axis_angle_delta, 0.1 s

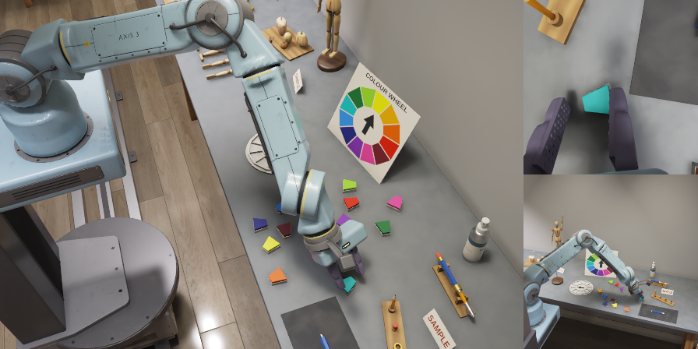R 516 -486 693, 18 -51 -84, -95 -31 -1, 38. Camera 271 -939 1576, 16 64 -75, 95 -32 -7

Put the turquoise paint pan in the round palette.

position: 0.0 0.2 -1.4
